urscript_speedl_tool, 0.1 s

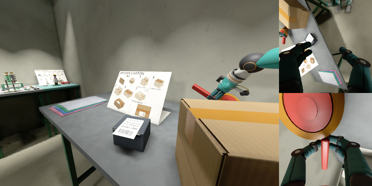R 413 151 536, -2 74 68, -72 46 -52, 16, tips 0 -17 145, 12 17 145, -12 15 145. L -330 -59 98, 47 87 18, -81 50 -31, 74, tips 0 46 146, 12 -45 146, -12 -45 146. Base. Head -21 14. Camera 281, 0 24 97, 100 0 0

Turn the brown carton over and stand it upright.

speedl(in_tool([-0.017, 0.141, 0.075, -0.96, 0.31, -0.33]), a=5) # right
rq_move(252) # right
set_thumb([0.000, 0.000, 0.000]) # right
set_index([0.000, 0.000, 0.000]) # right
set_middle([0.000, 0.000, 0.000]) # right
speedl(in_tool([0.000, 0.000, 0.000, 0.00, 0.00, 0.00]), a=5) # left
rq_move(105) # left
set_thumb([0.000, 0.000, 0.000]) # left
set_index([0.000, 0.000, 0.000]) # left
set_middle([0.000, 0.000, 0.000]) # left
set_base([0.000, 0.000, 0.00])
set_head([0.00, 0.00])
